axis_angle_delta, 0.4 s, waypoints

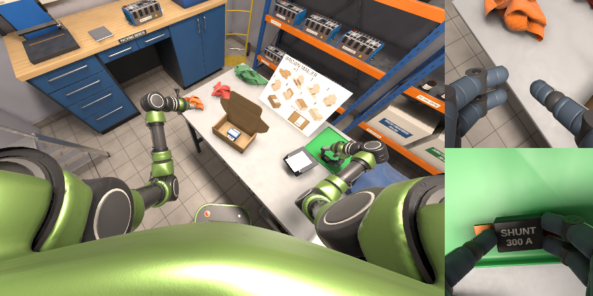R 456 -565 27, 6 -6 -100, -73 -68 0, 39, tips 0 -28 145, 12 28 147, -12 28 147. L 633 233 180, 58 1 -81, 7 -100 4, 20, tips 0 19 146, 12 -18 147, -12 -18 147. Base. Camera 96 3 798, 45 3 -89, 6 -100 0

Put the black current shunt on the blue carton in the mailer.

right position: 0.2 0.3 6.3; rotation: -0.63 -0.78 0.05 1.0; gripper: 2.4; thumb: 0.0 1.3 -0.4; index: 0.0 -1.2 -0.3; middle: 0.0 -0.9 -0.2
left position: 0.0 0.0 0.0; thumb: 0.0 0.0 0.0; index: 0.0 0.0 0.0; middle: 0.0 0.0 0.0
base: 0.0 0.0 0.0
